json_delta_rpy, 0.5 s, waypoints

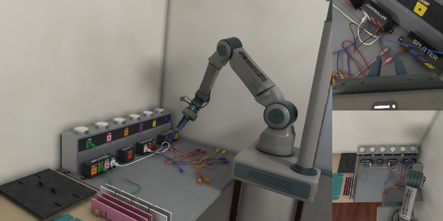R 602 -101 136, 38 37 -85, 71 -70 1, 30. Camera -155 1229 573, 53 -82 -22, -83 -55 8

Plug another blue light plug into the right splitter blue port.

{"arm": {"position": {"x": -34.6, "y": 83.9, "z": -18.5}, "rotation": {"roll": -0.5, "pitch": 0.4, "yaw": 36.9}}}
